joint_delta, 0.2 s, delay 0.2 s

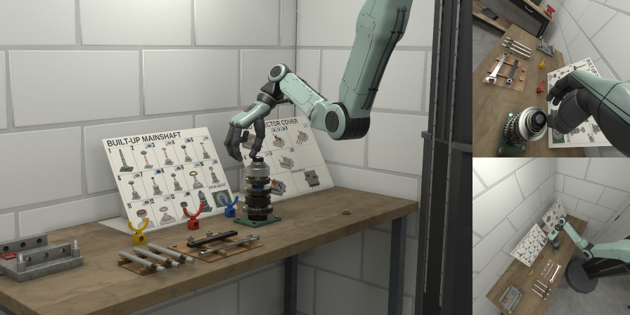R joints 70 18 95 38 -105 -72, 361 -413 1031, 0 -1 -100, 97 24 0, 30, tips 11 38 146, 31 86 150, 8 87 150, -13 48 79. Torso joints 823. Base. Camera 667 1478 1362, -14 -97 -17, -99 14 0

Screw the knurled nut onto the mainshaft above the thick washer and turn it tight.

R527486519504479485519t510482504i500500500m500500500r500500499 B500500500
